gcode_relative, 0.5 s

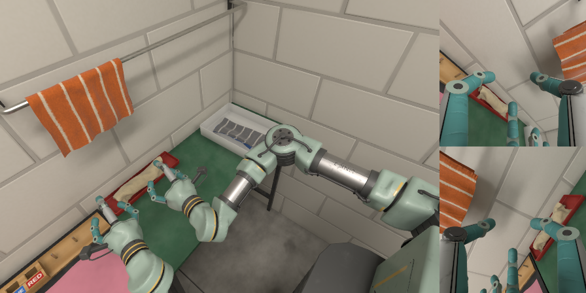R 689 -8 1057, 99 -15 -6, -5 3 -100, 66, tips 0 -41 147, 36 21 147, -35 20 146. L 716 164 1056, 99 -15 -6, 5 -3 100, 66, tips 0 41 147, 36 -20 147, -35 -21 147. Base. Camera 260 215 1625, 45 -53 -72, -78 -62 -3

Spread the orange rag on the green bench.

T1 G91 G1 X46.1 Y-13.4 Z33.6 A-2.3 B-15.2 C3.9 S66.3
T2 G91 G1 X33.9 Y-17.6 Z33.1 A-2.2 B-15.0 C4.0 S66.5
